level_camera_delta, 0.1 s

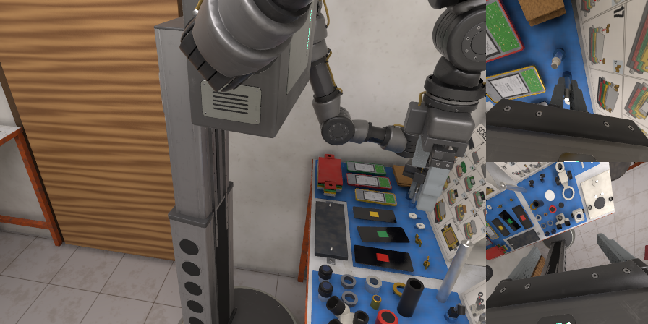R 274 295 431, 0 100 0, -34 0 -94, 110. L 603 727 961, 0 100 0, 76 0 -65, 11. Base. Camera 775, 0 53 85, 100 -1 0

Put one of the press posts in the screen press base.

R500500500 L500492500500500500489 B500500500
